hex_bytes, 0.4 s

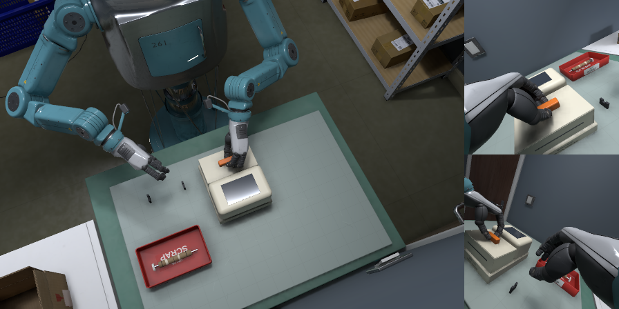R -214 1012 371, 51 86 -5, 56 -37 -74, 28, tips 15 25 125, 21 68 126, 4 68 125. L -21 1063 414, -30 93 -23, -36 11 93, 11, tips 16 -34 124, 21 -60 125, 4 -59 125. Base. Camera 1187, -1 93 38, 100 1 0

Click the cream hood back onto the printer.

800800800800800800B4E8008008008008008008008008008177FB79A800800800DB17F68D183E80877C82B7F979782A800800800
